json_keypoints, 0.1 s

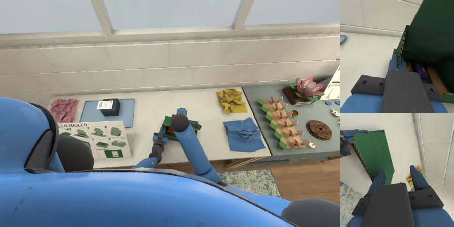R 463 37 269, 59 2 -81, 81 2 59, 70. L 453 146 100, 99 3 -16, 3 -100 0, 6. Base. Head 13 60. Camera 95 16 930, 49 12 -87, 23 -97 0
{"right": {"points": [392.1, 34.5, 365.6, 426.2, 35.8, 242.1, 499.1, 37.8, 295.1]}, "left": {"points": [335.0, 142.4, 118.3, 453.9, 132.9, 99.7, 453.1, 159.2, 99.5]}, "base": [0.0, 0.0, 0.000], "head": [0.235, 1.045]}

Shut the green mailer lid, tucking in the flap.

{"right": {"points": [379.6, 34.7, 349.7, 408.2, 35.8, 224.8, 483.3, 37.9, 274.5]}, "left": {"points": [335.6, 142.1, 117.9, 454.3, 135.9, 99.1, 453.7, 155.9, 99.0]}, "base": [0.1, -0.1, 0.000], "head": [0.232, 1.045]}
